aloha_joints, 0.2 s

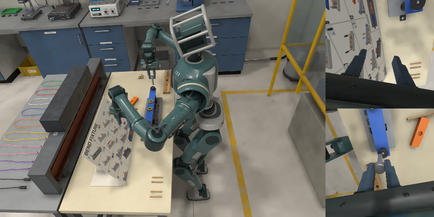R joints 107 41 -82 130 -68 96 0, 297 -122 228, 0 -1 -100, 100 2 0, 21. L joints 97 64 -79 113 -81 105 -60, 401 287 217, 0 1 -100, -93 36 0, 54. Torso joints 400. Base. Camera 61 1131 1099, 11 -73 -67, -99 -7 -9
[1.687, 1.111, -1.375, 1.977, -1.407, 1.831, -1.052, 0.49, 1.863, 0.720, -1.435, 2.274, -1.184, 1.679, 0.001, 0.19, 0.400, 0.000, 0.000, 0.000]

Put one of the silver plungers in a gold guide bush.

[1.687, 1.112, -1.374, 1.976, -1.407, 1.830, -1.053, 0.49, 1.867, 0.536, -1.449, 2.183, -1.204, 1.641, 0.088, 0.00, 0.399, 0.000, 0.000, 0.000]
